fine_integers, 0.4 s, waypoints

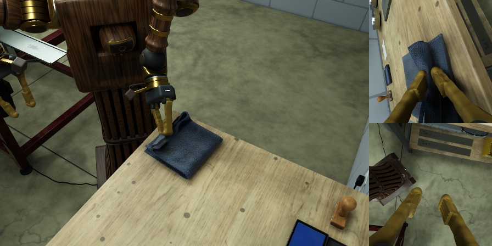R 418 -251 1056, 20 17 -97, 64 -77 0, 31. L 470 95 935, 79 0 -61, -55 -45 -71, 5. Camera 1077 12 1596, -68 15 -72, 22 97 0
41838,-25138,105558,-28459,-10307,-3749,3079,47009,9518,93497,-20980,12995,-10311,521

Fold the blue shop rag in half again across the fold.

41840,-25134,105552,-28456,-10304,-3742,3079,46939,9483,93691,-20976,12993,-10309,1631
